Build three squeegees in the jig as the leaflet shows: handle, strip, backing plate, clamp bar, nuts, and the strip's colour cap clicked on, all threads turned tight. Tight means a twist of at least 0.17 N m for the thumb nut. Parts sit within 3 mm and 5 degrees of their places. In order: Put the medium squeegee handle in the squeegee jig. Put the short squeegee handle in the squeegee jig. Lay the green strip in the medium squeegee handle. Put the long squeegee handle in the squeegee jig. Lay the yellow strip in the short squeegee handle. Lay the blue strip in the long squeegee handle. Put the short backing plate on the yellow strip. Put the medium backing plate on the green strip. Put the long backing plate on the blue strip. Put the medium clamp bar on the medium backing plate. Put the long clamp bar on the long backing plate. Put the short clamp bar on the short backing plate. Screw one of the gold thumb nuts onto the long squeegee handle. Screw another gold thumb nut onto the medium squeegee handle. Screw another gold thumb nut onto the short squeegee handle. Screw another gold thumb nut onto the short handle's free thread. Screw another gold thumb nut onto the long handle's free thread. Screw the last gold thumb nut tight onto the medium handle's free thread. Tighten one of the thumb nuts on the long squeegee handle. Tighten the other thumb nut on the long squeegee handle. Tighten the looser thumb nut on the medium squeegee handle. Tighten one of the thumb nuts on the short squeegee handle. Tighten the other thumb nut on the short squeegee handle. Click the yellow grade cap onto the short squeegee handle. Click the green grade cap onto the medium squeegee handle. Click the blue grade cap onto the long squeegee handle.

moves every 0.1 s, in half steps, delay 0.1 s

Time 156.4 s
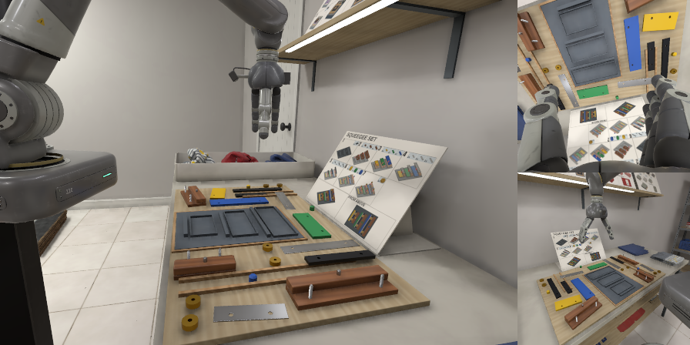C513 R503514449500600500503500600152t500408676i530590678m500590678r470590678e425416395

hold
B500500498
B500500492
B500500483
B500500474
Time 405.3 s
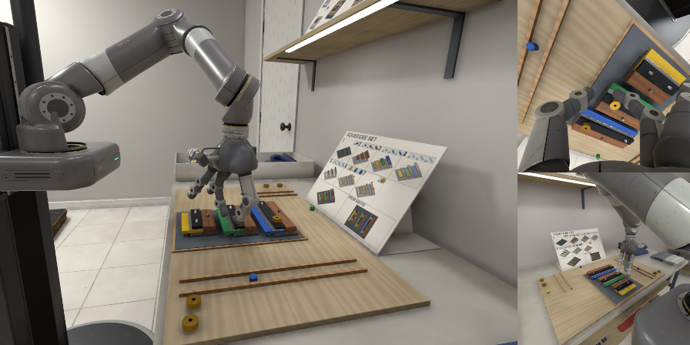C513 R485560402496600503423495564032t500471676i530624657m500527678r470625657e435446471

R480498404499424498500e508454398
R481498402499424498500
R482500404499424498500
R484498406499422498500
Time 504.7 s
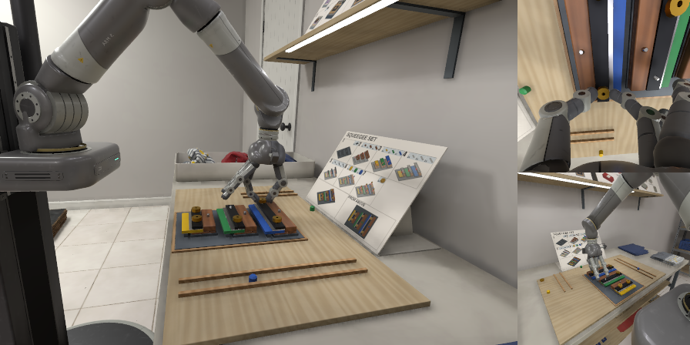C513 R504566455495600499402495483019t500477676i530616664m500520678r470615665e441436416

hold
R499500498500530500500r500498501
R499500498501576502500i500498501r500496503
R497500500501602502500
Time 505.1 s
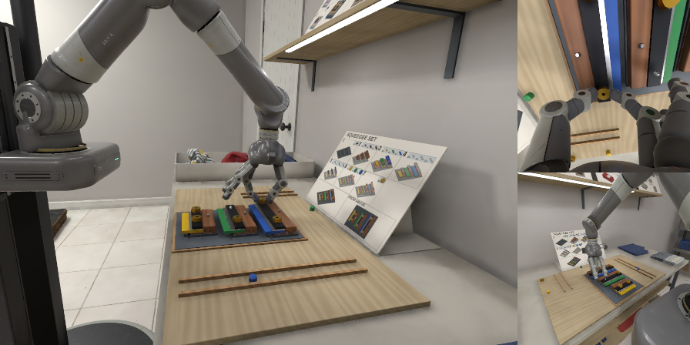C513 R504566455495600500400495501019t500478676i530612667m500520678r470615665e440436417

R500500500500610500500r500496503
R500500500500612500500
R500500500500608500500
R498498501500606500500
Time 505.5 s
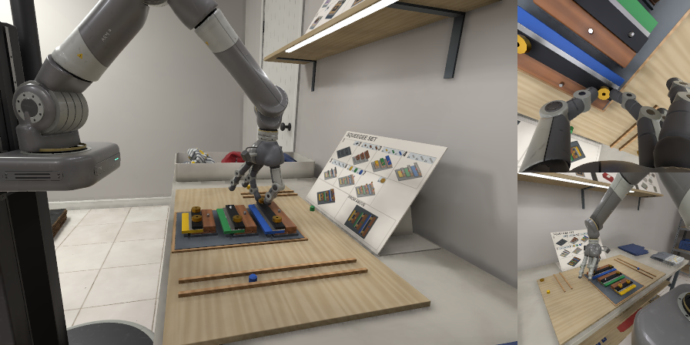C513 R504566455496600504435495576019t500478676i530610668m500520678r470611668e438433421

R498500501500606500500
R500500500500606500500
R500500500500606500500
R498500501500604500500
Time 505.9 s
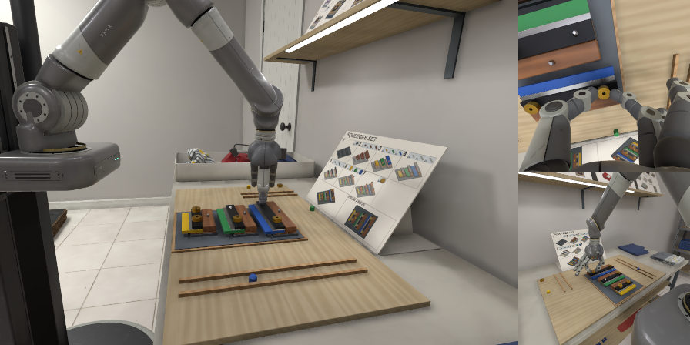C513 R504566455501600505511495599019t500478676i530610668m500521678r470611668e435430428

R500498500499604498500
R500500500499606498500
R500500500500606500500
R500500500500604500500
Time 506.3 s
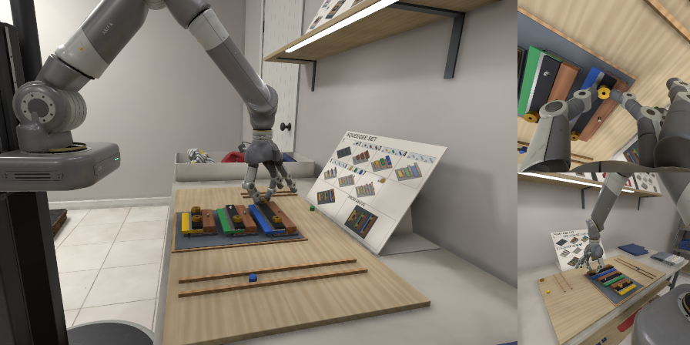C513 R504566455505600503580495559019t500478676i530610668m500520678r470611668e432428437

R501500502500606500500
R501500502500606500500
R500500500500608500500e491510556
R500500500500610500500
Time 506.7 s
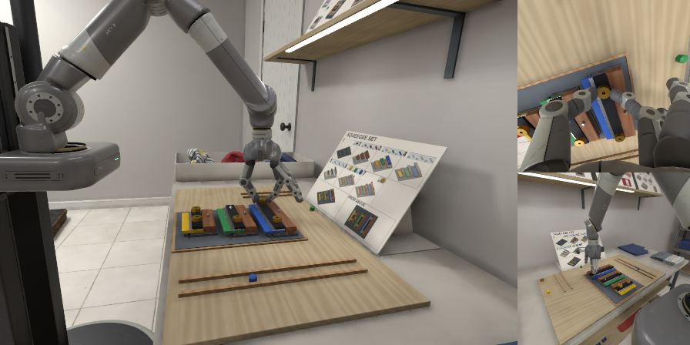C513 R504566455505600499598495481019t500478676i530610668m500520678r470611668e429429447

R501500502500610500500
R502500499500610500500
R502500499498610501500
R502500499498610501500
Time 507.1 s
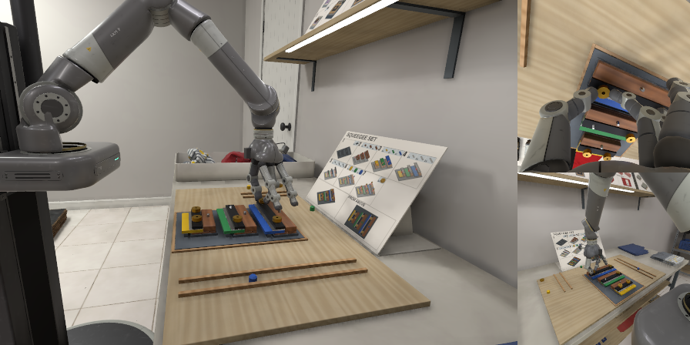C513 R504566455502600496550495413019t500477676i530610668m500520678r470611668e428432458

R502500499499612498500
R500500497499612498500
R500500497500610500500
R500502497500610500500
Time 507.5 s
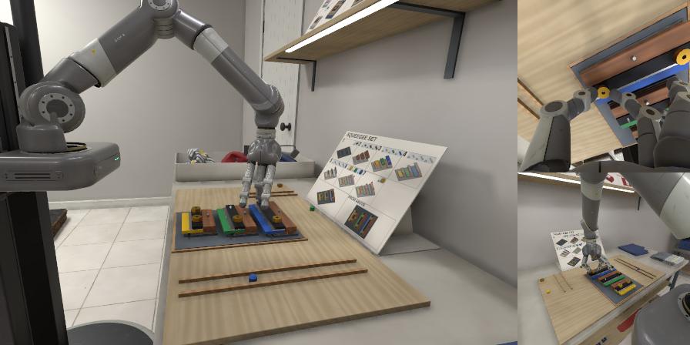C513 R504566455498600495466495406019t500477676i530610668m500520677r470611668e427437469

R500502497500610500500
R500502497500612500500
R499502496501612502500
R498502497501610502500
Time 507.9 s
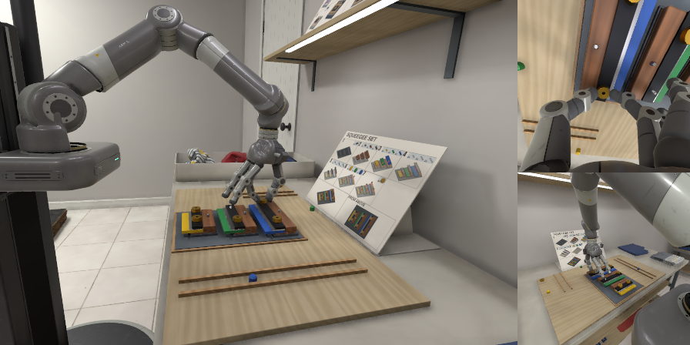C513 R505566455495600499407495465019t500478676i530610668m500520677r470611668e427444478

R498502497498610501500
R498502497498606501500
R499502498500582500500
R499502498500554500500
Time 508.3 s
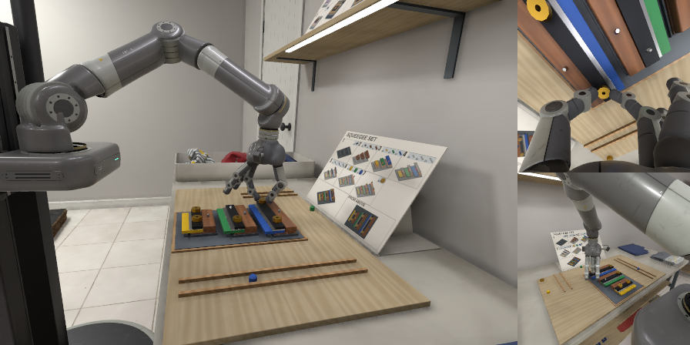C513 R505566455496600502410495544019t500478676i530610668m500520677r470611668e426452487

R497502500500542500500
R497502500500540500500
R499502498501540502500e496544532
R499502498501528502500e497556540
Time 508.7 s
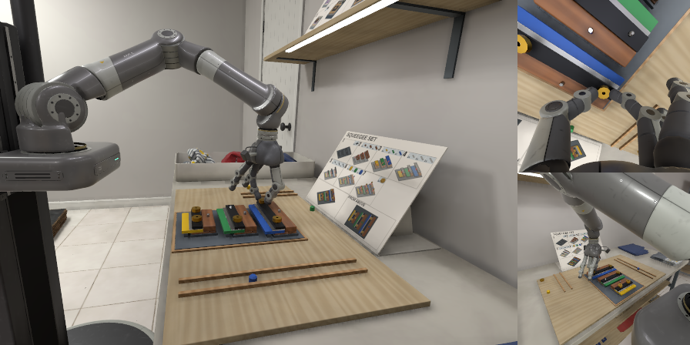C513 R504566455497600504431495572019t500478676i530610668m500520677r470611668e425456491

R498502501500512500500
hold
hold
hold
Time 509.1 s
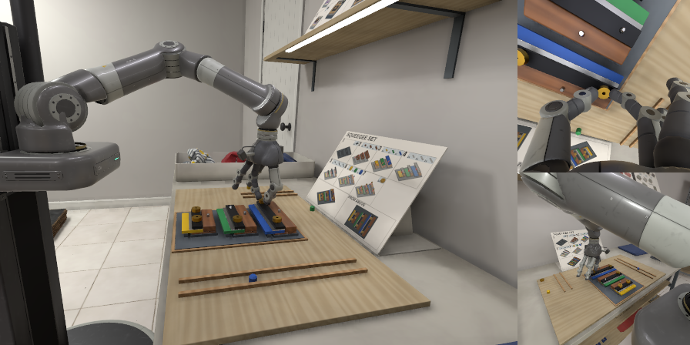C513 R504566455497600504438495578018t500478676i530610668m500520677r470611668e424464496

R500500500500498500500t500502500m500498500e499508506
R500500500500496500500t500499500m500501500e499514508
Rt500498500m500502500
R499502498500492500500t500497500m500503500
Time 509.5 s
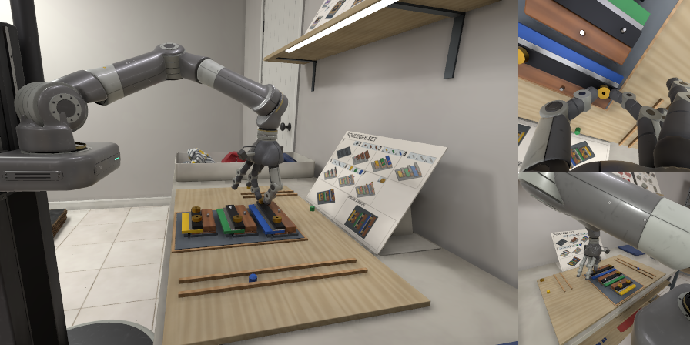C513 R504566455497600504436495577020t500477676i530610668m500521678r470611668e424465497

R499502498500454500500t500496500m500504500
R500500500500412500500t500496500
R500498500500392500500t500496500i500503498r500503498
R500498500500388500500i500509494r500508494
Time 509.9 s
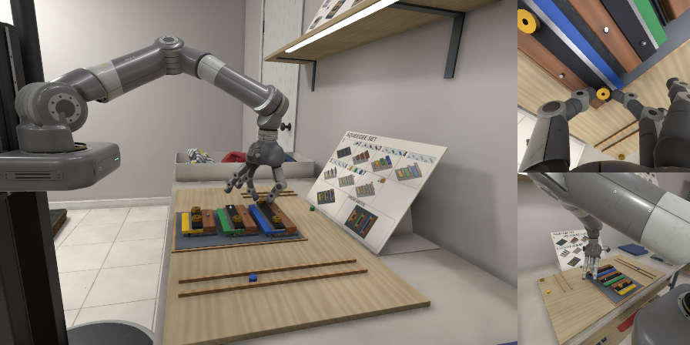C513 R504566455495600503409495541028t500473676i530610667m500524678r470611668e425461494

R501498502500388500500t500499499i500510493m500501500r500510492
R500500500500390500500i500509493r500509492
R500500500500390500500i500507495r500506495
R500498500500390500500r500504496
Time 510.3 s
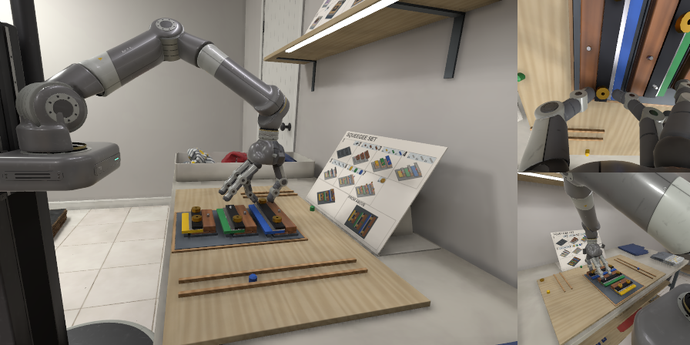C513 R504566455495600498410495456030t500472676i530621660m500525678r470621660e426451485

R500498500500390500500i500503498
R500500500499390498500
R497500500500390500500r500501499
R497498500500390500500
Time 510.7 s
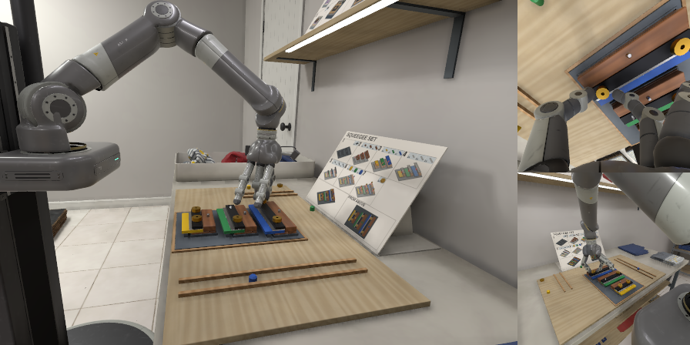C513 R504566455498600495475495403030t500472676i530625657m500525678r470624657e426442476

R500498500500390500500
R500500500500390500500
R500500500500390500500
R499500498500390500500
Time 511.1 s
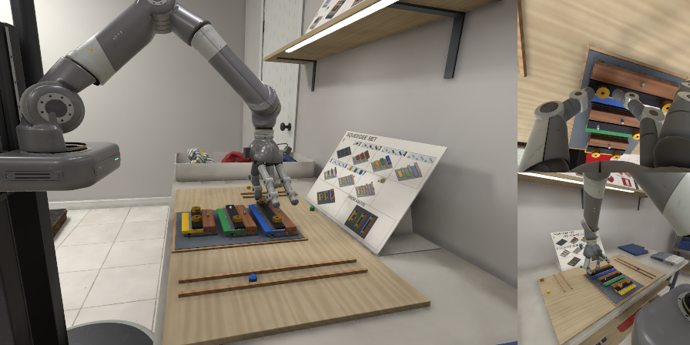C513 R504566455503600495557494418030t500472676i530624657m500525678r470624657e426435466

R499500498501390502500
R500498500501390502500
R500498500500392500500
R499500498500394500500
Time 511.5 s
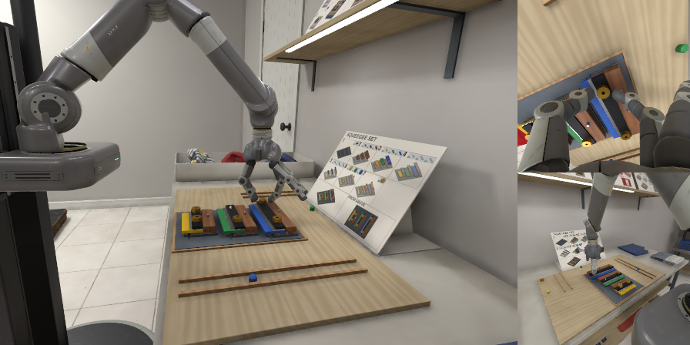C513 R504566455505600499599495490030t500472676i530624657m500525678r470624657e428430454

R499500498500396500500e510494456
R502500499501396502500
R500500500501394502500
R500500497500394500500
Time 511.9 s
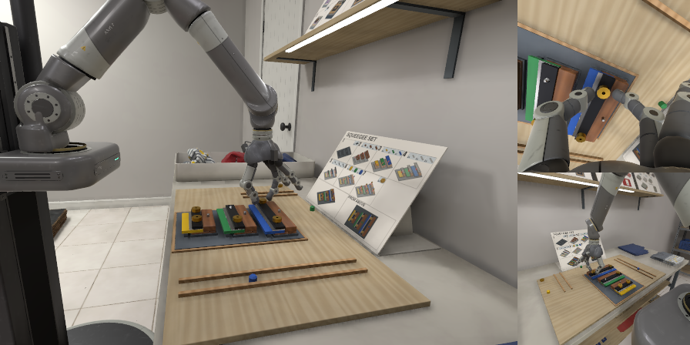C513 R504566455504600503575495566030t500472676i530624657m500525678r470624657e430429443

R499500498500396500500
R500500500500396500500
R503500500500394500500
R500500500501394502500e515510469
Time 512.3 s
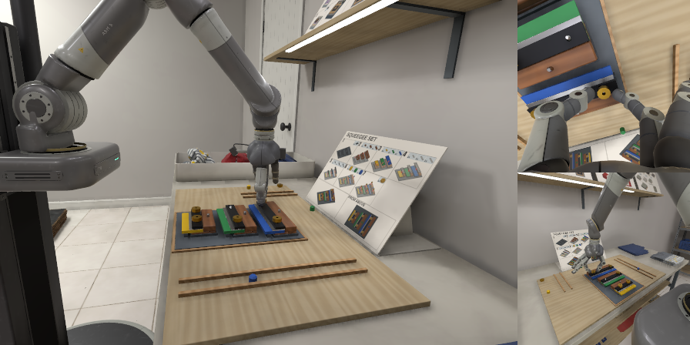C513 R504566455501600505503495600030t500472676i530624657m500525678r470624657e433429434

R500500500501394502500
R501500502500390500500
R500502500500390500500
R500500500500390500500
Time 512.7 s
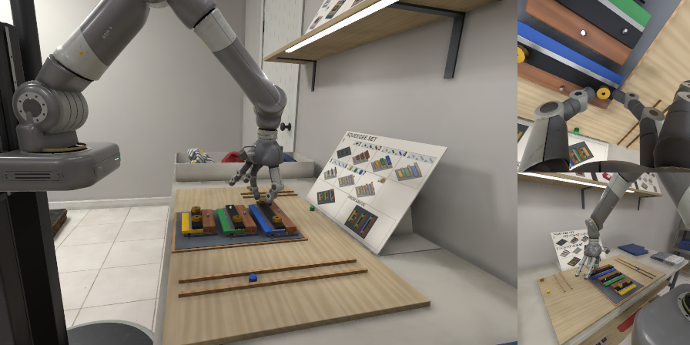C513 R504566455497600504427495568030t500472676i530624657m500525678r470624657e437432426

R500500500500406500500
R500500500500436500500
R500500500500456500500
R500500500500462500500
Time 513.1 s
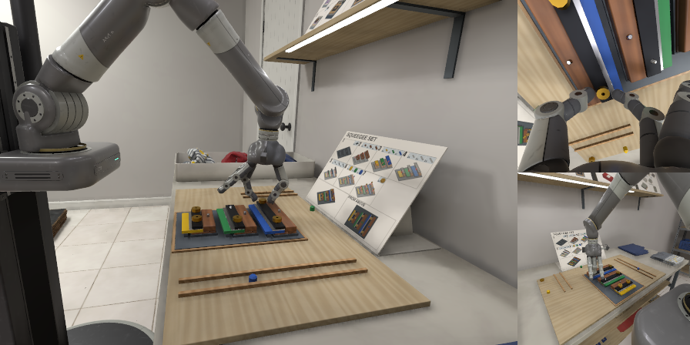C513 R504566455495600501401495512030t500472676i530624657m500525678r470624657e439434421

R500500500500464500500
R498502501500464500500e509512471
R498500501500474500500e511514460
hold
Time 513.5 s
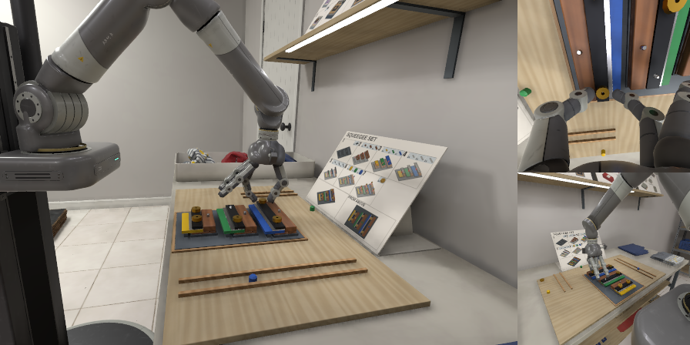C513 R504566455495600499401495484030t500472676i530624657m500525678r470624657e440435418

hold
hold
Rt500501500m500499500
Rt500504500m500496500
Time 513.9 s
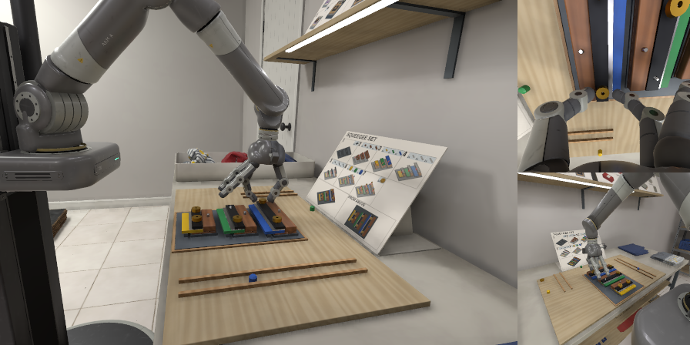C513 R504566455495600499402495483030t500472676i530624657m500525678r470624657e441436415

R500500500
Rt500504500m500496500
Rt500504500m500496500
Rt500504500m500496500
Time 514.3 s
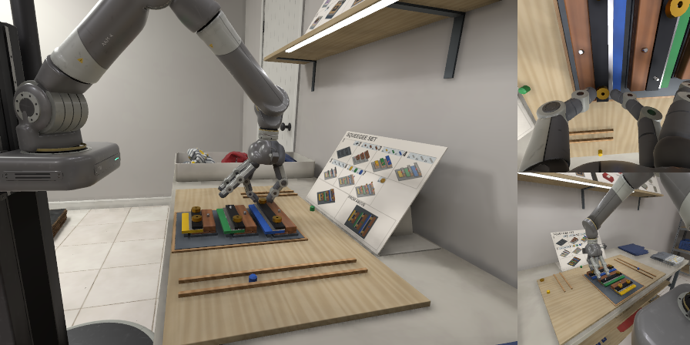C513 R504566455495600499402495483022t500476676i530624657m500521678r470624657e441436415

Rt500499500m500496500
Rt500501500m500499500
Rt500503499i500498502m500497499r500498502
Ri500496504r500497503
Rt500504499i500495505m500496499r500496504
Ri500495504r500494505
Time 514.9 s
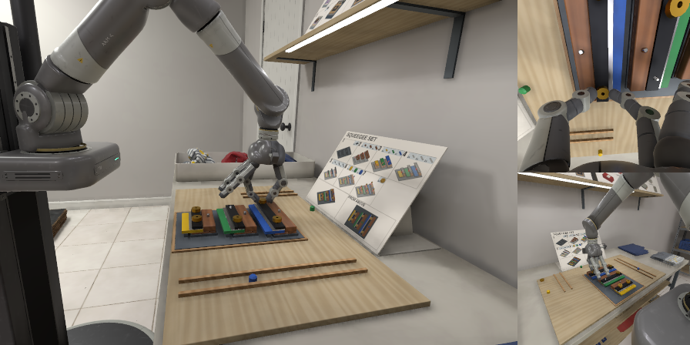C513 R504566455495600499402495483019t500476676i530623659m500519678r470623658e441436415

Rr500493506
Rr500492506
R500500500500534500500i500501499r500493505
R500500500500580500500
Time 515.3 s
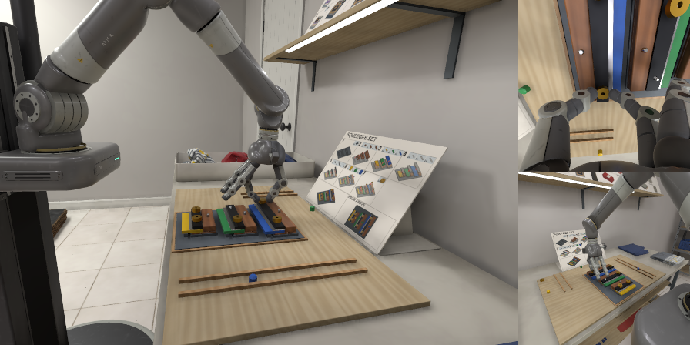C513 R504566455495600499402495483019t500477676i530614666m500519678r470616664e441436415

R498500501500604500500
R500500500500608500500
R500500500500608500500
R500500500500606500500
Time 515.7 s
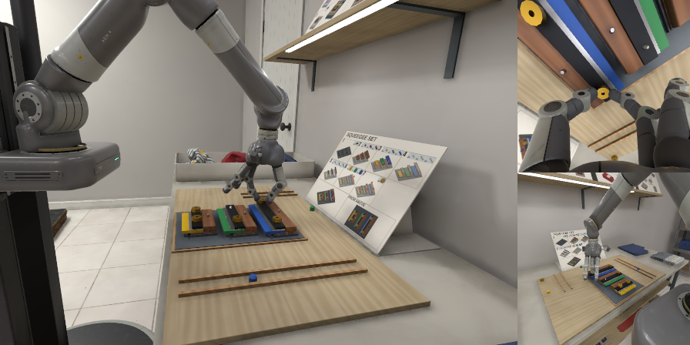C513 R504566455496600503414495552019t500477676i530613667m500519678r470611667e439434419

R500500500500606500500
R500500500500606500500
R500500500500604500500
R500500500500606500500
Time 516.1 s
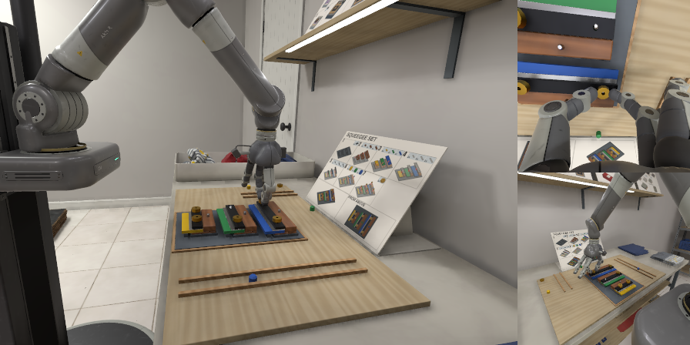C513 R504566455499600505480495598019t500477676i530613667m500519678r470611667e436431426

R500500500500606500500
R500500500500606500500
R500500500500604500500
R500502500500604500500
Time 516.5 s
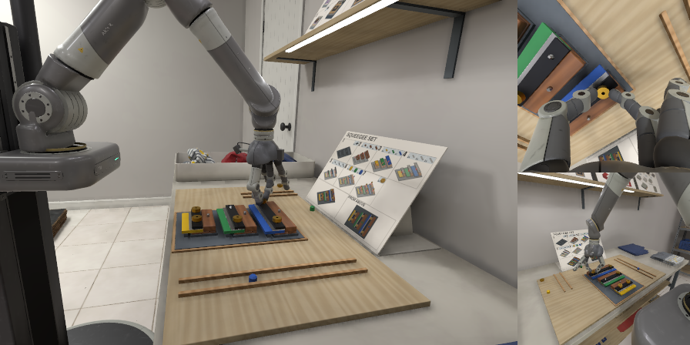C513 R504566455503600504558495581019t500477676i530613667m500519678r470611667e433429434

R500502500500606500500
R498500501500606500500
R498500501500606500500
R500502500500608500500
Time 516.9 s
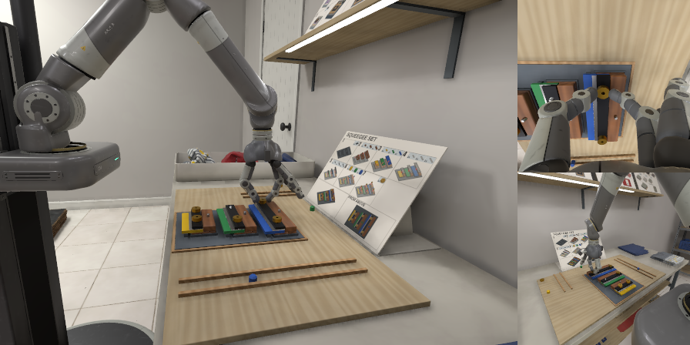C513 R504566455505600501599495513019t500477676i530613667m500519678r470611667e430429443

R500502500498610501500
R500500500498612501500e492516560
R500502500500612500500
R500502500499610498500
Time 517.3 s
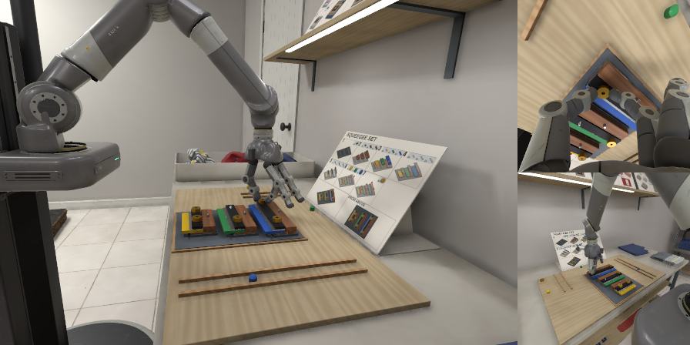C513 R504566455503600497575495434019t500477676i530613667m500519678r470611667e429431455

R500502500500610500500
R500502500500610500500
R500502500500610500500
R500502500500612500500
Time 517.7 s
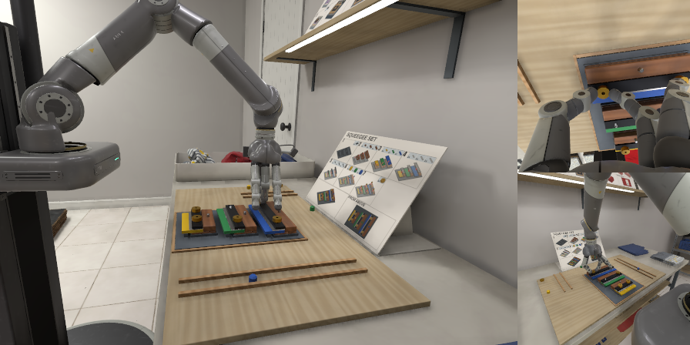C513 R504566455500600495498495400019t500477676i530613667m500519678r470611667e428436466

R500502500500612500500
R500502500498610501500
R500502500500610500500
R500502500500610500500
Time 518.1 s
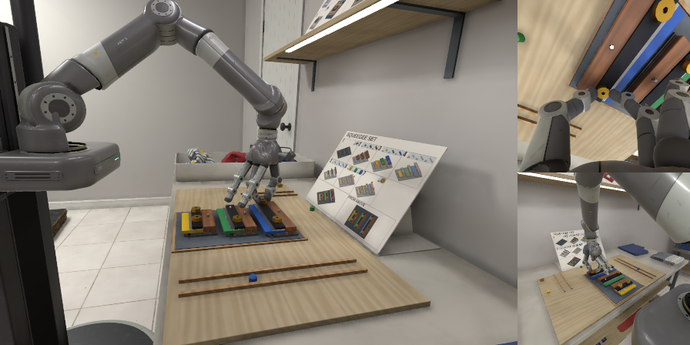C513 R504566455496600497423495437019t500477676i530613667m500519678r470611667e427442475

R500502500500610500500
R500502500500612500500
R500502500500606500500
R500502500500580500500
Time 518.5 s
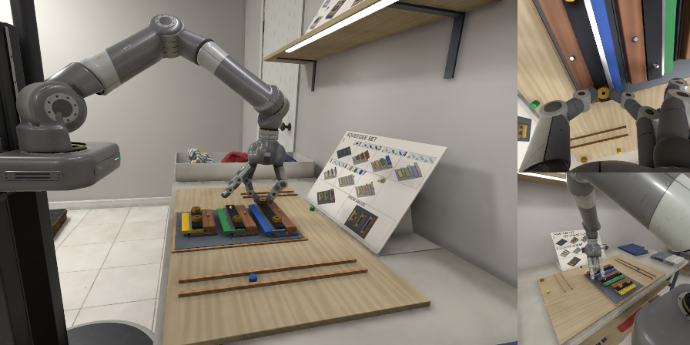C513 R504566455495600501402495518019t500477676i530613667m500519678r470611667e426450484

R500502500500554500500
R500502500500542500500
R500502500501540502500e498522518
R499502498501540502500e495554541
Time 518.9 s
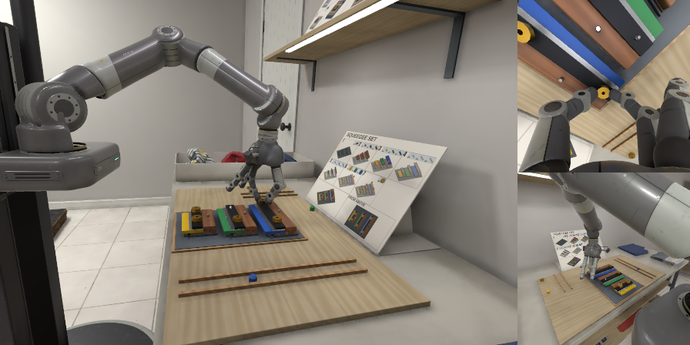C513 R504566455496600503423495563019t500477676i530613667m500519678r470611667e425455489

R500502500500528500500e493562545
hold
R500502500500502500500
hold
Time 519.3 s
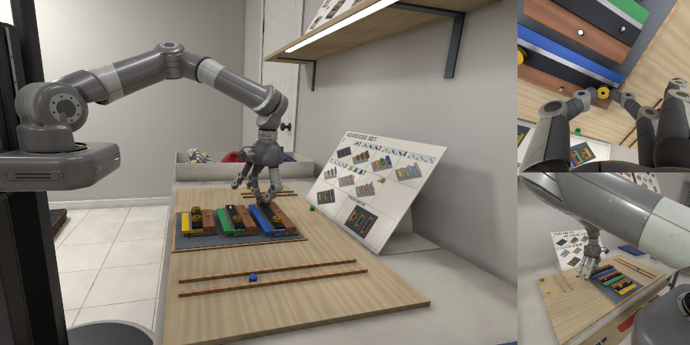C513 R504566455497600504437495578019t500477676i530613667m500519678r470611667e425464496

Rm500495498
Rt500501500i500502499m500498499
Rt500499500i500501500m500501500
Rt500498500m500502500
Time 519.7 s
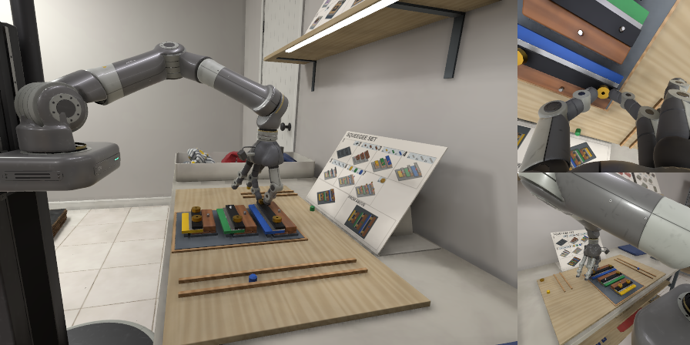C513 R504566455497600504438495578019t500477676i530613667m500519678r470611667e425464496

Rt500497500m500503500
Rt500496500m500504500
R499500498t500496500m500504500
Rt500498500i500504497m500504500r500504497
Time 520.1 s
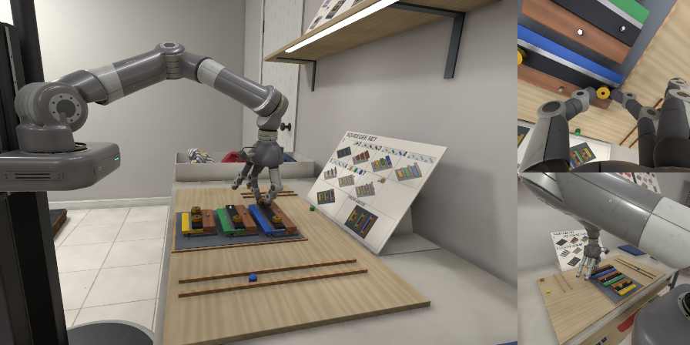C513 R505566455497600504438495578025t500474676i530613667m500522678r470611667e425464496

Ri500507494r500509494
Ri500506495r500510492
Ri500505496r500508493
Ri500505496r500504496
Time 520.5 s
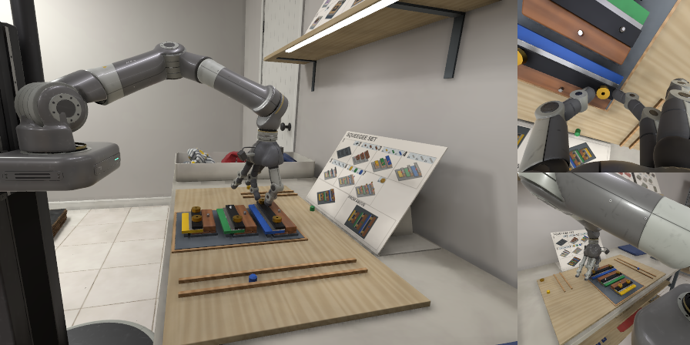C513 R504566455497600504438495578030t500472676i530615665m500526678r470620661e425464496

Ri500505496r500503497
Rt500499500i500505496r500506495
R501490502500498500500i500505495e496506505
R500474503r500505496e491510511
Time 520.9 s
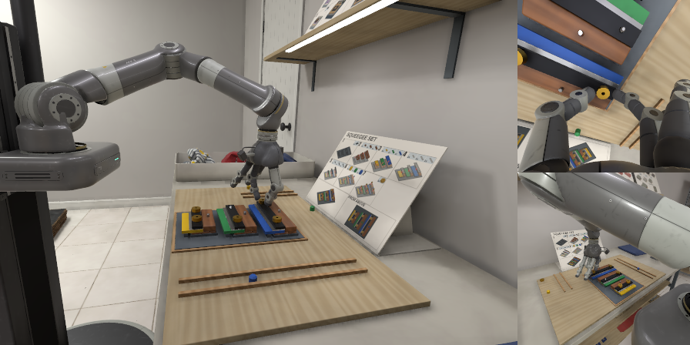C513 R504566455497600504438495578031t500472676i530620661m500526678r470619662e425464496

R505470521500482500500i500505496r500503497e487520519
R512476548500456500500i500503497e487518519
R518488573500438500500
R522496585499426498500i500504496
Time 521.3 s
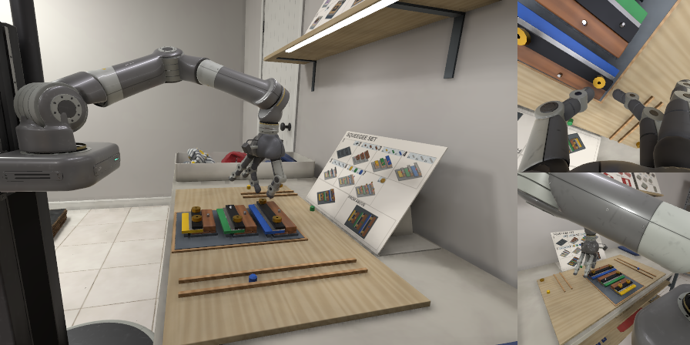C513 R506561460496600503425495566031t500471676i530621660m500526678r470624658e422468500

R523498590499420498500i500503497
R522500592502420499500i500503497
R524500594502420499500i500503497
R524500591500420497500i500503497e507488490
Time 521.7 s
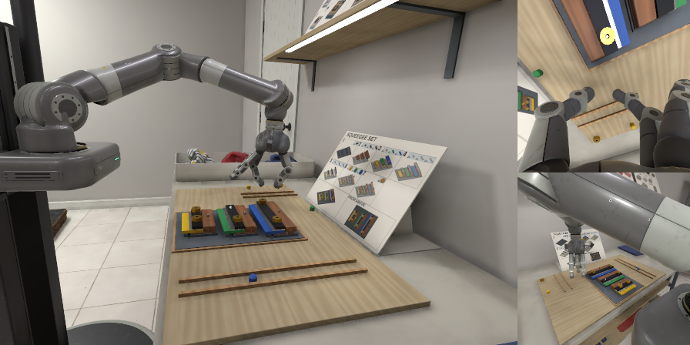C513 R510560480495600500401495512031t500471676i530619662m500526678r470624657e420465499

R523500590500422497500i500506494
R523498590502422499500i500507494
R522500592502420499500
R522500592503420498500i500504497
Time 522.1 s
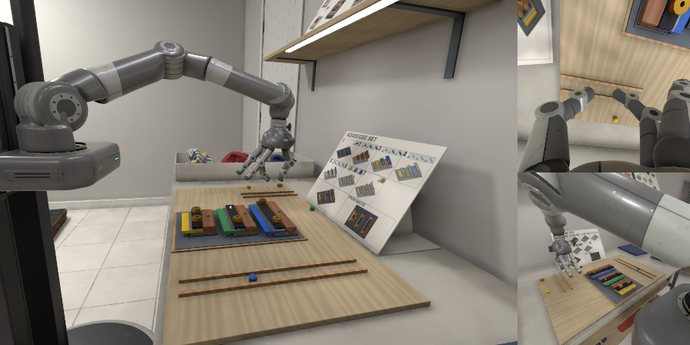C513 R516560500497600498412496452031t500471676i530619662m500526678r470624657e423464497

R523500590503422498500i500503497
R523500590502420499500
R521506584503426500500
R520512575504434499500
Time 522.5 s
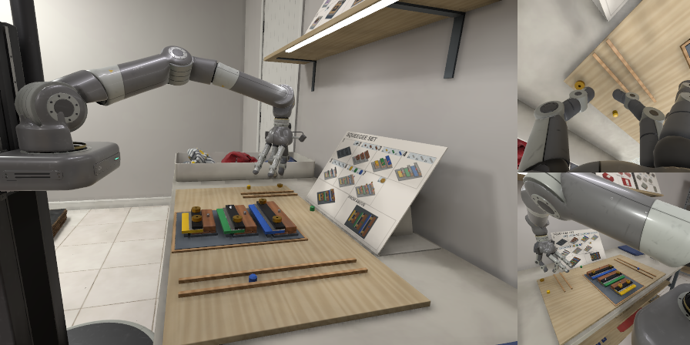C513 R521560521499600497457497410031t500471676i530624657m500526678r470625657e429470495

R514520549504456499500
R506530523502480499500
R502528506
hold
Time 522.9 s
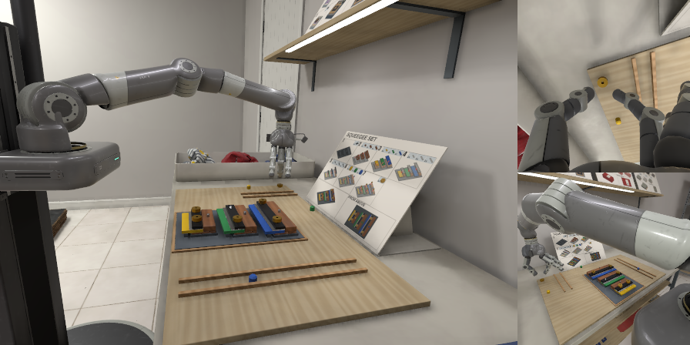C513 R524565533499600498491497400031t500471676i530625657m500526678r470624657e436478494

hold
hold
hold
hold
